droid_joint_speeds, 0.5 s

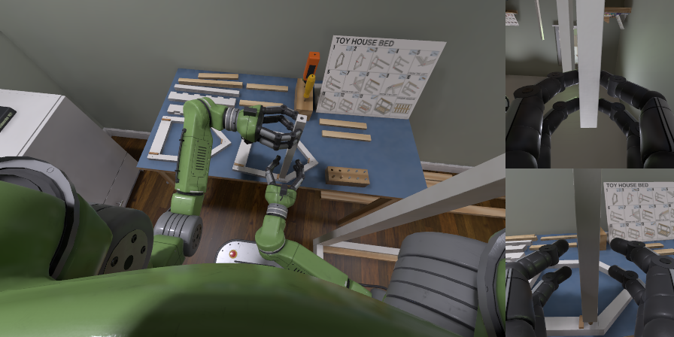R joints -64 -29 3 115 -66 -84 -156, 411 -64 144, 99 -12 0, -12 -99 1, 46, tips 18 -31 147, 18 31 147, -18 31 147, -18 -31 147. L joints -1 -22 57 81 128 -113 -117, 416 -61 318, -7 -100 -1, 100 -7 0, 14, tips 19 14 145, 18 -16 146, -18 -16 146, -18 15 145. Torso joints 670. Base. Camera 93 8 736, 44 6 -90, 13 -99 0

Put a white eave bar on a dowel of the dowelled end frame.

[-0.01, 0.00, 0.00, 0.00, 0.00, -0.01, 0.00, 0.63, 0.000, 0.000, 0.000, 0.000, 0.000, 0.000, 0.000, 0.000, 0.000, 0.000, 0.000, 0.000, 0.00, 0.00, 0.00, 0.00, -0.01, 0.02, -0.01, 1.00, 0.000, 0.000, 0.000, 0.000, 0.000, 0.000, 0.000, 0.000, 0.000, 0.000, 0.000, 0.000, 0.000, 0.000, 0.000, 0.000]
